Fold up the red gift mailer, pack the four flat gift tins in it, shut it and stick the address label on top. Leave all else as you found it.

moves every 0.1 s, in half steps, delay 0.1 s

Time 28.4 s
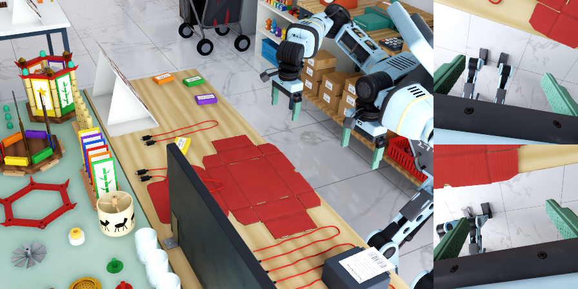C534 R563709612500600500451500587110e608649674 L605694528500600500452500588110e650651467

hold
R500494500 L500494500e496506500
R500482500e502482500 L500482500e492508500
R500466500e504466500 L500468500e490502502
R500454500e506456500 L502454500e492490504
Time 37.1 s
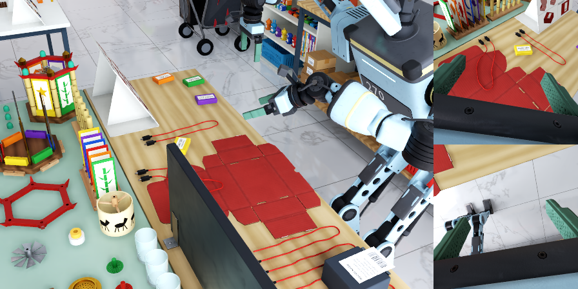C534 R535683673500600499463501593110e590621727 L534678554426560530538501593110e628653480

L579588451515460438500
L581572457511462442500
L581560465507466448500
L580550469505470452500
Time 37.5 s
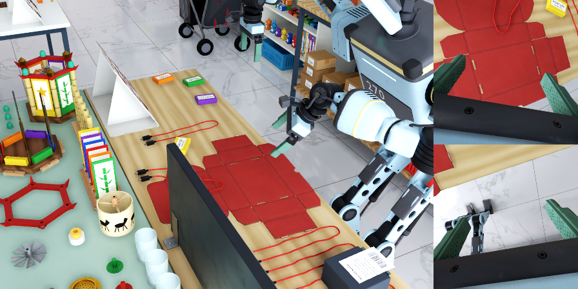C534 R535684673500600500463500593110e590621727 L551696544452586519504481598110e632654478

L576542473503472456500
L570532477501476460500
L564524481499480466500
L556518485498482470500
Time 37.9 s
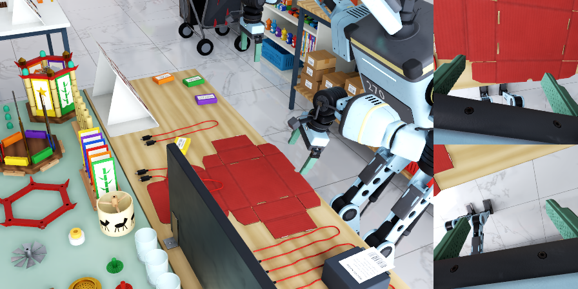C534 R535684673500600500463501593110e590621727 L567705538478597513478482596110e635655476

L546514487498486474500
L538510489500490480500
L528506492500492486500
L518504496498494490500
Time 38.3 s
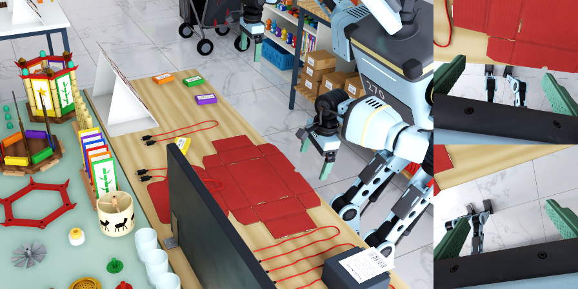C534 R535684673500600500463501593110e590621727 L577707535493599511466488593110e637655475

L510502498
hold
hold
hold
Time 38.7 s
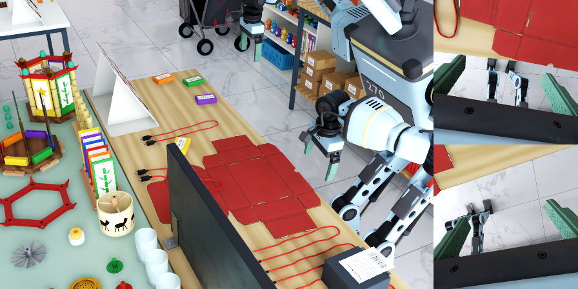C534 R535684673500600500463500593110e590621727 L579708534496599510464490593110e636655475

hold
R500500502
R500502506498504500500
R500504512498506500500
R502506516496508500500
R502508518496510500500
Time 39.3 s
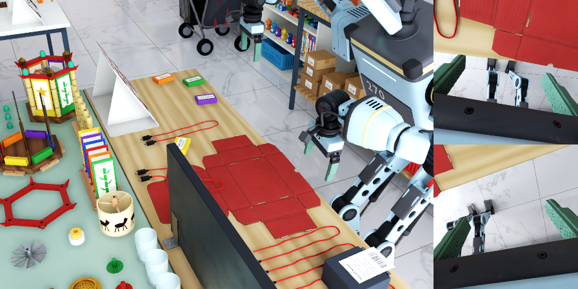C534 R535684675500600498466501594110e591623729 L579708534496599510464490593110e636655475

R504510522494512500500e516520518
R504512524494514498500e518522520
R504516522492514498500e518528522
R504520522490516498500e518534524
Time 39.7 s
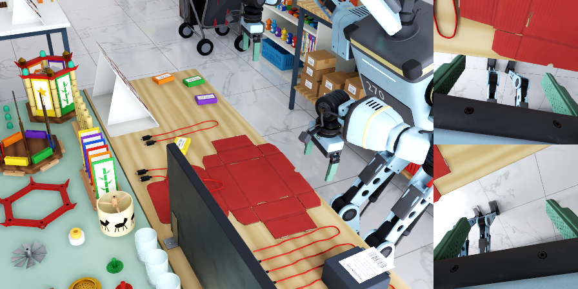C534 R536686679501600494475506597110e595628734 L579708535496599510464490593110e636655475

R506524520490516498500e518540526
R506526514490516498500
R508532508488516496500
R508536502486514494500e506556518
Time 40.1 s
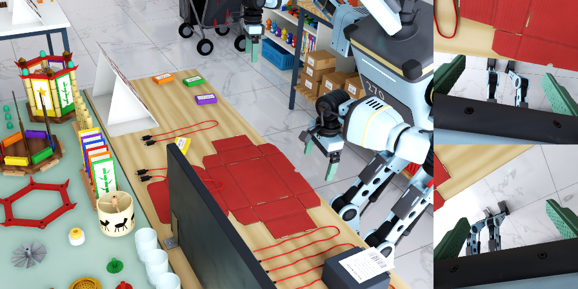C534 R537692683501599485488515598110e598638739 L579708535496599510464490593110e636655475

R506538492486512494500e500562514
R506540482486512492500e496562510
R506542472486510492500e490562504
R505540462486506492500e482562498
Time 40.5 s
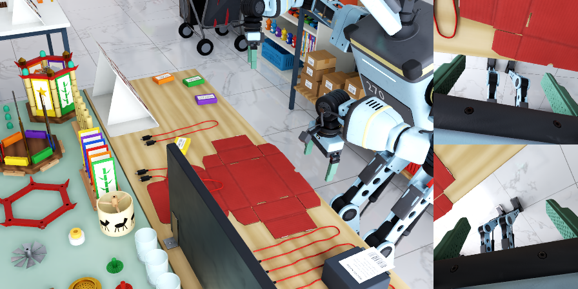C534 R539700680505597474498526597110e597651741 L579708535496599510464490593110e636655475

R505538450486502492500e474568492
R505536442488500492500e468562485
R505530432490498492500e464554479
R505524422490496494500e458554471
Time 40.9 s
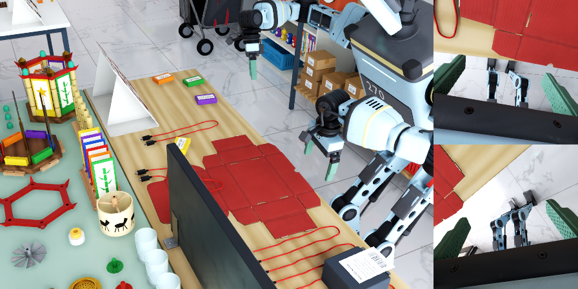C534 R540708670510593466501534594110e591665738 L579708535496599509464490593110e636655475

R505520418492492494500e453546465
R507516416496490496500e451536461
R509510416498488498500e447526455
R511504416500488500500e447516453
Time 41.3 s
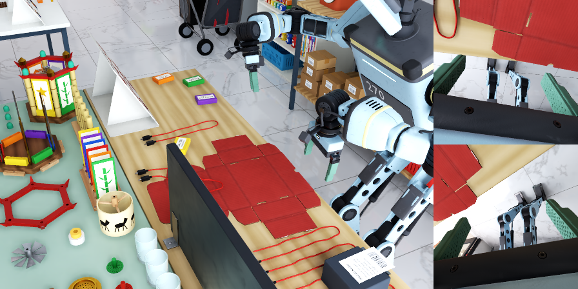C534 R541712651516591462497539592110e580673730 L579708535496599509464490593110e636655475

R511500418502488500500e447508451
R513496422504486502500e449500449
R513496428506486504500e451492447
R513494434508486506500e455486449
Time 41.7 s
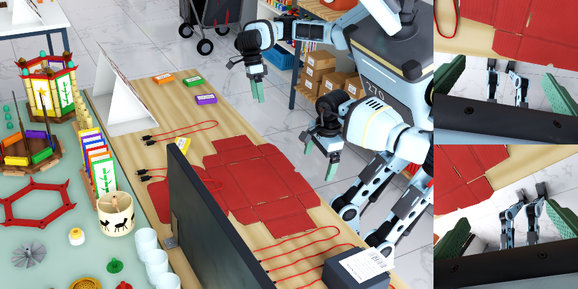C534 R544712634519592466487536592110e568673718 L579708535496599509464490593110e636655475

R513492440510486508500e457480447
R513492448510488508500e463474451
R513492454510490508500e467472453
R509492462510490510500e473470460
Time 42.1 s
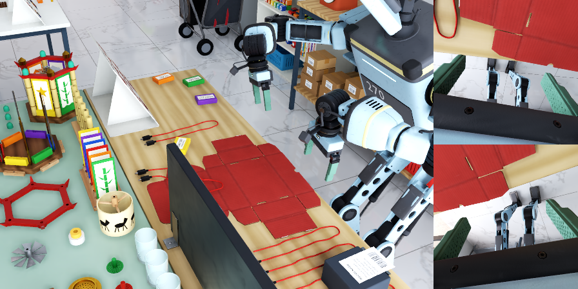C534 R547711621516595475476528593110e560668707 L579708534496599509464490593110e636655475

R507492468510492510500e477468462
R506492472510492510500e481468466
R506494478510494510500e483472464
R504494482510494510500e486474472
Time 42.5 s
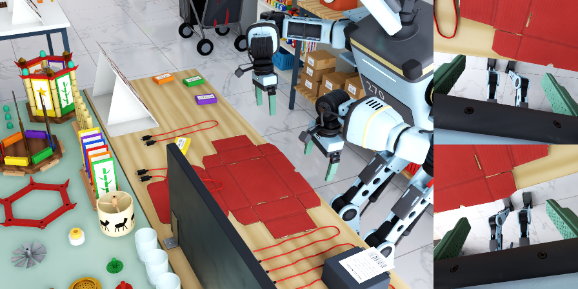C534 R548709615510598483468519593110e555662699 L579708535496599509464490593110e636655475

R502494486508496508500e490476478
R502494490506496506500e492482480
R502498494504498504500e494488484
R500498496502498504500e498490494
